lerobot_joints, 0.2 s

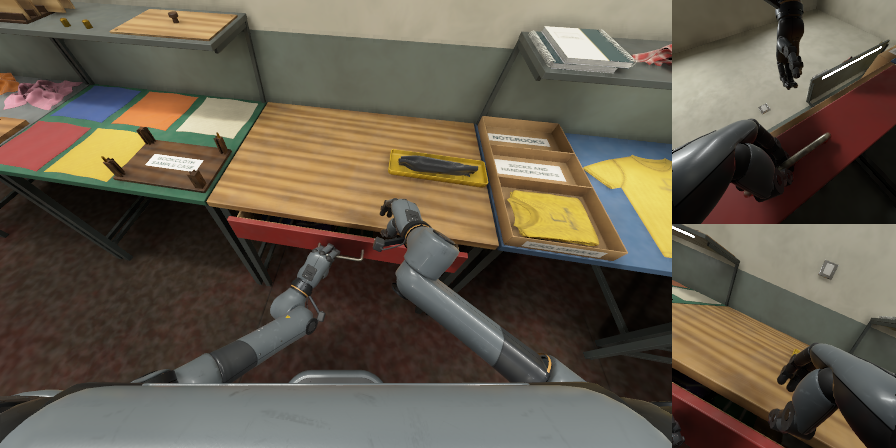R joints -4 38 -39 123 -19 -53 74, 511 -131 860, 34 22 -91, 94 -16 31, 34, tips 16 21 123, 26 72 124, 6 72 124, -13 40 66. L joints 5 18 -56 69 41 43 -21, 509 4 692, 74 -46 -49, -41 26 -87, 0, tips 17 -42 121, 24 -51 123, 6 -46 120, -14 -43 57. Torso joints 662. Base. Head 0 55. Camera 123 0 1406, 57 0 -82, 0 -100 0
{"right_j1.pos": -3.7, "right_j2.pos": 37.9, "right_j3.pos": -39.1, "right_j4.pos": 122.5, "right_j5.pos": -18.5, "right_j6.pos": -53.4, "right_j7.pos": 74.4, "right_grip.pos": 36, "right_thumb_x.pos": 16.3, "right_thumb_y.pos": 21.4, "right_thumb_z.pos": 123.3, "right_index_x.pos": 25.9, "right_index_y.pos": 72.3, "right_index_z.pos": 124.3, "right_middle_x.pos": 5.6, "right_middle_y.pos": 72.4, "right_middle_z.pos": 124.3, "right_ring_x.pos": -13.1, "right_ring_y.pos": 40.1, "right_ring_z.pos": 66.4, "left_j1.pos": 4.8, "left_j2.pos": 18.0, "left_j3.pos": -55.7, "left_j4.pos": 69.2, "left_j5.pos": 41.5, "left_j6.pos": 43.0, "left_j7.pos": -21.5, "left_grip.pos": 0, "left_thumb_x.pos": 17.0, "left_thumb_y.pos": -42.2, "left_thumb_z.pos": 121.4, "left_index_x.pos": 23.9, "left_index_y.pos": -51.0, "left_index_z.pos": 122.6, "left_middle_x.pos": 5.6, "left_middle_y.pos": -45.8, "left_middle_z.pos": 119.6, "left_ring_x.pos": -13.5, "left_ring_y.pos": -42.5, "left_ring_z.pos": 56.5, "t1.pos": 662.3, "forward.pos": 0.0, "left.pos": 0.0, "turn_left.pos": 0.0, "pan.pos": -0.1, "tilt.pos": 55.0}

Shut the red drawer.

{"right_j1.pos": -3.9, "right_j2.pos": 37.9, "right_j3.pos": -39.1, "right_j4.pos": 122.6, "right_j5.pos": -18.7, "right_j6.pos": -53.3, "right_j7.pos": 74.4, "right_grip.pos": 36, "right_thumb_x.pos": 16.4, "right_thumb_y.pos": 21.6, "right_thumb_z.pos": 123.3, "right_index_x.pos": 25.5, "right_index_y.pos": 72.0, "right_index_z.pos": 124.2, "right_middle_x.pos": 5.6, "right_middle_y.pos": 72.1, "right_middle_z.pos": 124.3, "right_ring_x.pos": -13.5, "right_ring_y.pos": 40.6, "right_ring_z.pos": 66.0, "left_j1.pos": 6.2, "left_j2.pos": 17.4, "left_j3.pos": -55.1, "left_j4.pos": 68.2, "left_j5.pos": 41.8, "left_j6.pos": 42.0, "left_j7.pos": -21.0, "left_grip.pos": 0, "left_thumb_x.pos": 21.2, "left_thumb_y.pos": -71.2, "left_thumb_z.pos": 106.3, "left_index_x.pos": 22.9, "left_index_y.pos": -39.4, "left_index_z.pos": 116.8, "left_middle_x.pos": 5.6, "left_middle_y.pos": -41.0, "left_middle_z.pos": 116.4, "left_ring_x.pos": -13.4, "left_ring_y.pos": -42.6, "left_ring_z.pos": 56.5, "t1.pos": 662.7, "forward.pos": -0.2, "left.pos": 0.0, "turn_left.pos": 0.0, "pan.pos": 0.0, "tilt.pos": 55.0}
